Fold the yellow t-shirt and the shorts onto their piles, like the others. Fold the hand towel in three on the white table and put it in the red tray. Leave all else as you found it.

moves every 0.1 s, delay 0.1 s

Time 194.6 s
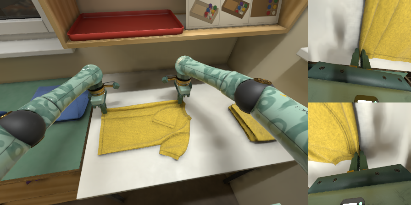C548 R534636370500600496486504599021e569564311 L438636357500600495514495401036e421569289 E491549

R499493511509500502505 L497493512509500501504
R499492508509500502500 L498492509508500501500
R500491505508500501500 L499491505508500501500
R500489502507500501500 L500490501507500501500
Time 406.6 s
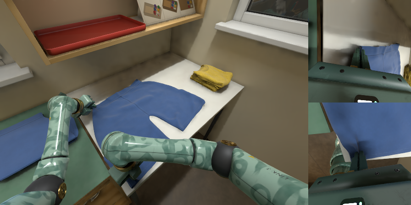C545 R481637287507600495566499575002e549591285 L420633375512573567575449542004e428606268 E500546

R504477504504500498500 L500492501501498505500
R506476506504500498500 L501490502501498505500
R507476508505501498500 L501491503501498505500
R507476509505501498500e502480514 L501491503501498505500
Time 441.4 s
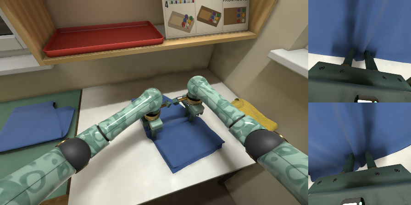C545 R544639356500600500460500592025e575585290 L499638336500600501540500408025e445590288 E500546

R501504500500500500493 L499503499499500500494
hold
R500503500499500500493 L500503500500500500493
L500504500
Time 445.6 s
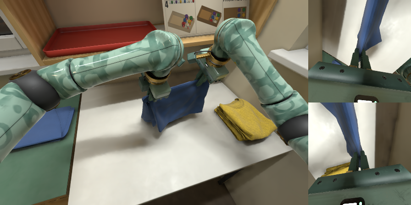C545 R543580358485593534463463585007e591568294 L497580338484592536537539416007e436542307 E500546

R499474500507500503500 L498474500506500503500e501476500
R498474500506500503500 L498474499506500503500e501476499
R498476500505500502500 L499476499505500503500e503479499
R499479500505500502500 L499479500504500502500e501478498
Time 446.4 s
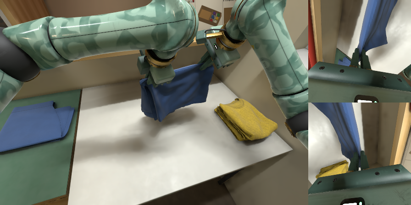C545 R543564358480586546466450579007e593564295 L497564338479586547534552422007e436527306 E500546

R500498500
hold
hold
hold
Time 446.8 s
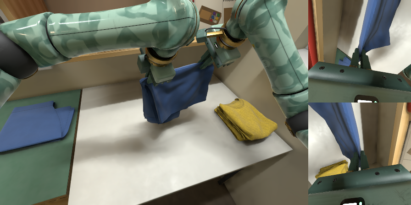C545 R543564359480586547466449579007e593564295 L497564339479586547534552422007e436526306 E500546

hold
R499499499 L499499498
hold
R500499499
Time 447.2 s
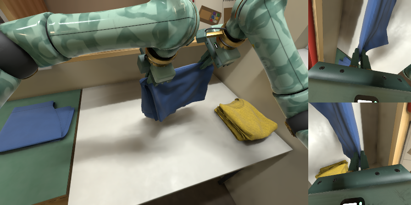C545 R542564359480586547466449579007e593564295 L497564338479586547534552422007e436526306 E500546

hold
hold
hold
R500499499
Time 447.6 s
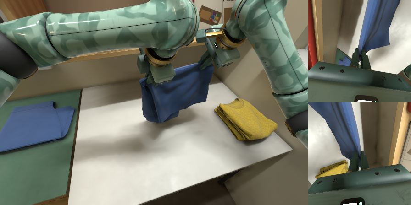C545 R542564359480586547466449579007e593564295 L496564338479586547534552422007e436526306 E500546

hold
hold
hold
hold
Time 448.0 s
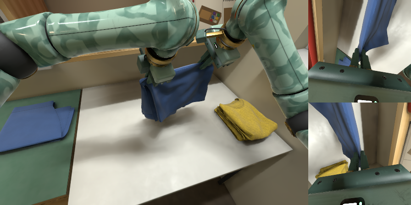C545 R542564359480586547466449579007e593564295 L496564338479586547534552422007e436526306 E500546

hold
hold
hold
hold
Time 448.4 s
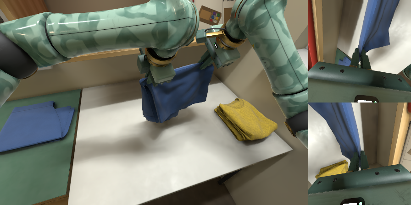C545 R542564359480586547466449579007e593564295 L496564338479586547534552422007e436526306 E500546

hold
hold
hold
hold
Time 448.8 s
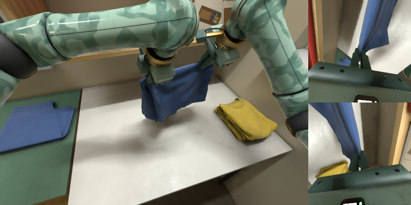C545 R542564359480586547466449579007e593564295 L496564338479586547534552422007e436526306 E500546

hold
hold
hold
hold
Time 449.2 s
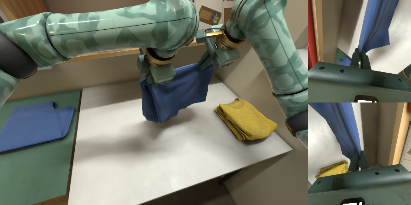C545 R542564359480586547466449579007e593564295 L496564338479586547534552422007e436526306 E500546

hold
hold
hold
hold
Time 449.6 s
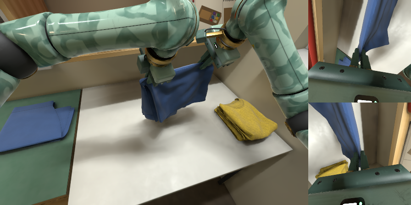C545 R542564359480586547466449579007e593564295 L496564338479586547534552422007e436526306 E500546

R499499499502501501500 L498499500502501501500
R497499499503502501500 L496499502503502501500
R495499498505503501500 L494499504505503501500
R493499498507504501500 L492499505506504501500
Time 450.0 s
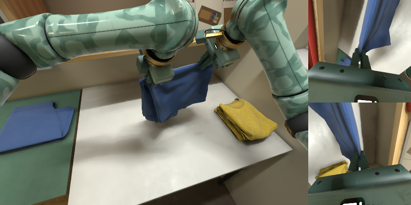C545 R542564358480585550468447578007e593565294 L495564339479584550532554422007e434527306 E500546

R492499497508505501500 L490499506508505502500
R491499497509505502500 L489499507509505502500
R491498497509506502500 L489499507509506502500
R491498497509506502500 L489498507509506502500
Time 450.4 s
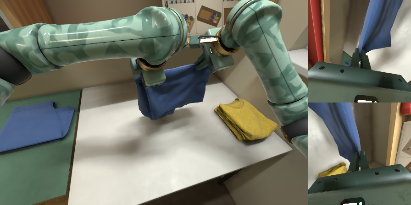C545 R538564358482578561475437573007e591570293 L491564342482577561525564427007e429532306 E500546

R491498497509506502500 L489498507509506502500e486518499
R492499496509506502500 L489499508509505502500
R491499497509506502500e492514496 L488499508509505502500
R491499497509506502500e491514496 L489498507509506502500
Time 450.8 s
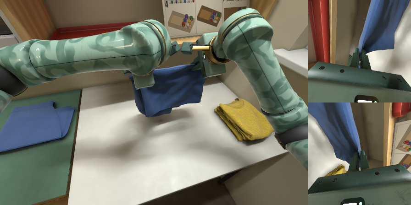C545 R535563357486570570482429568007e590573292 L487563345485570570518572433007e424537305 E500546

R491498496510506502500 L489499506509506502500
R492498496510506502500 L489499507509506503500
R492498497509505502500 L489498507509506503500
R492499497509505501500 L489498507509506502500
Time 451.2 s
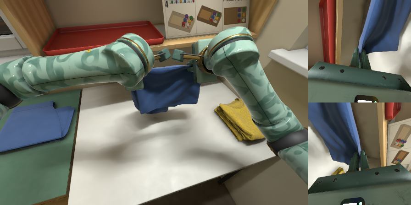C545 R531563355491558581491419557007e586579290 L482563349491558581509581442007e415546303 E500546

R491498496509506501500 L489498507510506502500
R491498496509506502500 L489499506509506502500
R493498496509506502500 L490499506508505501500
R494499497508505502500 L492498505507504501500
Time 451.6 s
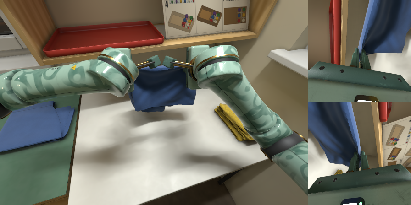C545 R528563354496549587496413548007e583582289 L478563352496549587503587452006e409550300 E500546

R496499497505503501500 L494498503506503501500
R497499498504502500500 L496499502504503501500
hold
R500499499501501500500
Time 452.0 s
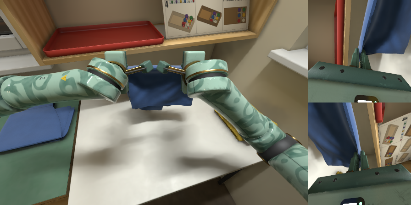C545 R525562354500540591500409540007e581584288 L476562354501541591499591459006e404551297 E500546

L500499499
hold
hold
hold
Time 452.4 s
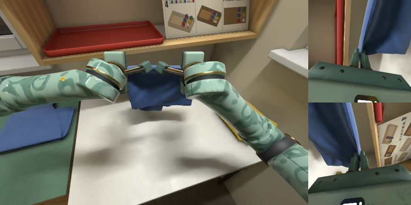C545 R526562353500541591500409541007e581584288 L476562354501541591499591459006e404551297 E500546

B499501501
B494507506
L499499499501500500500 B486515514
B478523522
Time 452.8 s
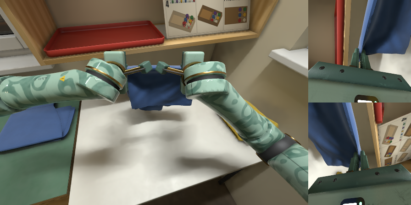C546 R525563353500541591501409541007e578584287 L475562354500541591499591459006e401551295 E500546

B472529527
B470532529
B469532530
B472530528
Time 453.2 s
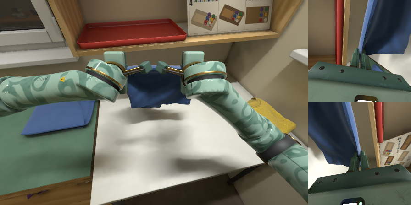C545 R526562354500541591500409541007e581584288 L476562354501541591499591459006e404551297 E500546

B477525524
B484518517
B491509508
B497507503
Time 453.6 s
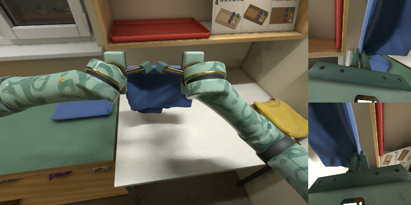C545 R526562354501540591500409540007e581584289 L476562354501541591500591459006e404551297 E500546

B499513504
B499524508
B498535512
B497543514
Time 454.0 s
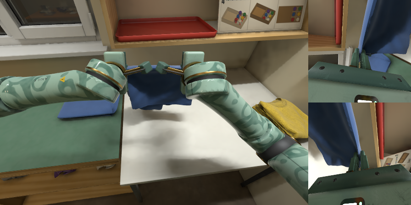C546 R525563353500541591501409541007e580584288 L475562354501541591499591459006e403551297 E500546

B497548516
B496551517
B496554518
B496552518
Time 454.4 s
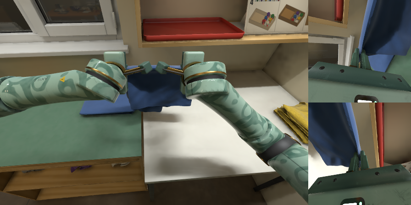C546 R525563353500541591501409541007e580584288 L475562354501541591499591459006e403551297 E500546

B496549517
B497542514
B498533511
B499523508
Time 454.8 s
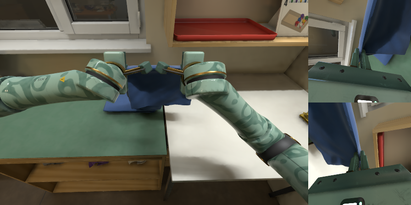C545 R526562354501541591500409541007e582584288 L476562354501541591500591459006e404551297 E500546

B499512504
B501506501
B506509500
R500499500 B512515500
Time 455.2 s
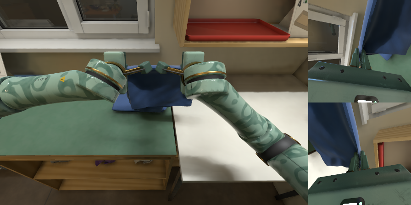C545 R525562354500540591501409540007e580584289 L475562354501541591499591459006e402551298 E500546

B516522500
B519527500
B521529499
B521529500
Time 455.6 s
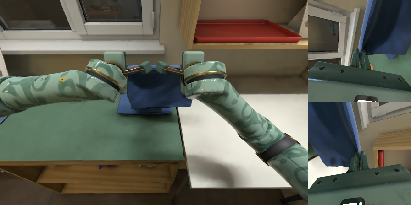C545 R526562353500541591500409541007e581584288 L476562354501541591499591459006e404551297 E500546

B520527500
B517522500
B512516500
B506509500
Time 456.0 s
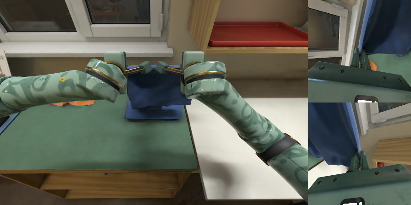C546 R526562353501541591500409541007e581584288 L476562354501541591499591459006e404551297 E500546

hold
hold
hold
hold
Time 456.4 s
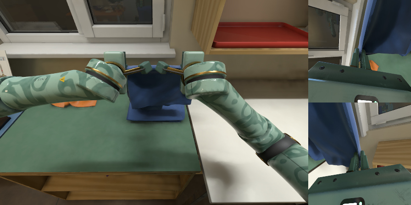C545 R525562354500540591501409540007e581584289 L475562354501541591499591459006e404551297 E500546

hold
hold
hold
hold
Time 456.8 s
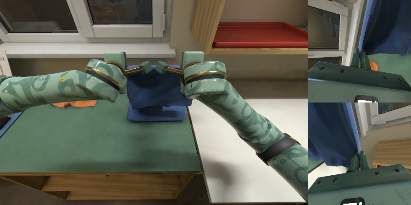C545 R526562354500541591501409541007e581584288 L476562354501541591499591459006e404551297 E500546

hold
R500499499
L500499499
hold
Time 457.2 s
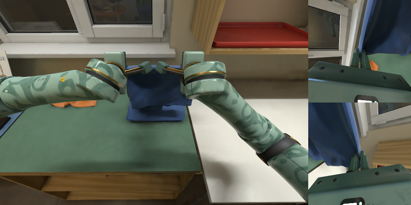C545 R525562353500541591501409541007e581584288 L476562354501541591499591459006e404551297 E500546

hold
hold
hold
hold
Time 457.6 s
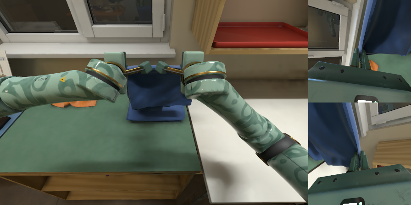C545 R525562353500541591501409541007e581584288 L476562354501541591499591459006e404551297 E500546

hold
hold
hold
hold
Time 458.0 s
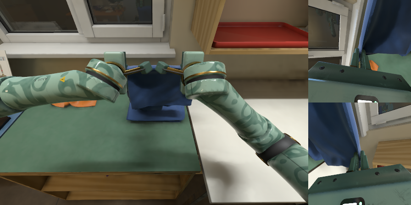C545 R525562353500541591501409541007e581584288 L476562354501541591499591459006e404551297 E500546

hold
hold
hold
hold
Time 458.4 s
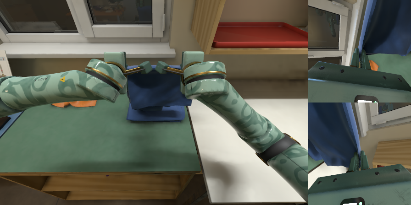C545 R525562353500541591501409541007e581584288 L476562354501541591499591459006e404551297 E500546

hold
hold
hold
hold
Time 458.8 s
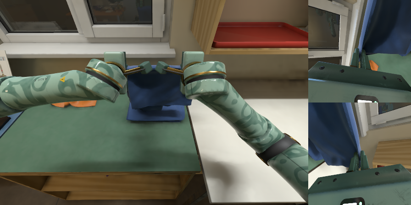C545 R525562353500541591501409541007e581584288 L476562354501541591499591459006e404551297 E500546

hold
hold
R500500503502500500500 L500500503501500500500
R500502507503500500500 L499502506503500500500
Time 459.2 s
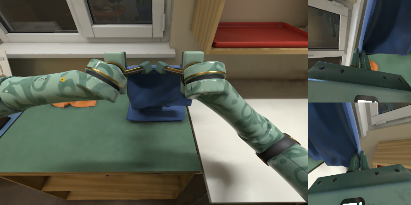C545 R525562353500541591501409541007e581584288 L476562354501541591499591459006e404551297 E500546

R500503511504500500500 L499504511505500500500
R500505514506500500500 L499505515506500500500
R500506518507500499500 L499506519507500500500
R500506521508500499500 L499507521508500500500
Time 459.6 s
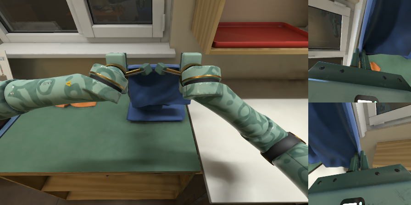C545 R525565359501534594500406534007e585582288 L475564360501534594500594466006e404553297 E500546

R500505523509500500500 L499506522509500500500
R500505523509500500500 L499505522509500500500
R500504522509500500500 L499503522508500500500
R500503522508500500500 L499503522508500500500
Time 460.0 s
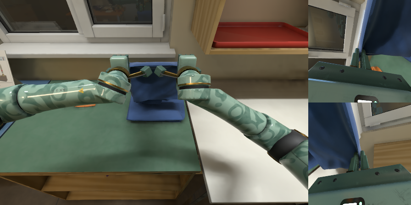C545 R525567368501525597500403525007e587581289 L475567368501524597500597476006e405555297 E500546

R500501522507500500500 L499502522507500500500e505498503
R500501523505500500500 L499501522505500500500
R501500523504500500500 L500499522504500500500
R501500522 L500500522503500500500
